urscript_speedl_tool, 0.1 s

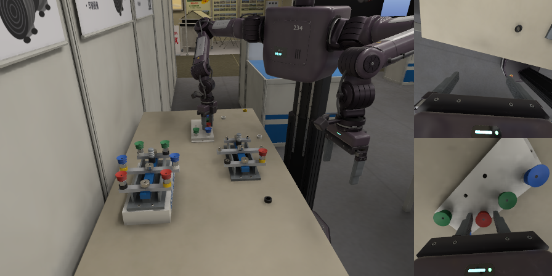R -8 568 1316, 0 100 0, 58 0 82, 47. L 357 419 664, 0 100 0, -20 0 98, 110. Base. Camera 609, -1 44 90, 100 2 0

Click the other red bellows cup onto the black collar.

speedl(in_tool([0.003, 0.005, 0.001, 0.00, 0.00, 0.00]), a=5) # right
rq_move(239) # right
speedl(in_tool([0.000, 0.000, 0.000, 0.00, 0.00, 0.00]), a=5) # left
rq_move(0) # left
set_base([0.000, 0.000, 0.00])
